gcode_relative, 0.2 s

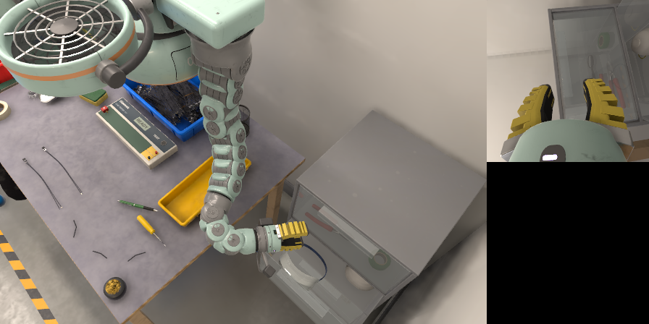R 590 -57 187, 59 80 -10, 0 -13 -99, 45. Camera 757 -440 1087, -41 40 -82, 71 71 0

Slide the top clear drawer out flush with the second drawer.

G91 G1 X3.6 Y13.7 Z-0.8 A0.0 B0.0 C0.0 S44.0
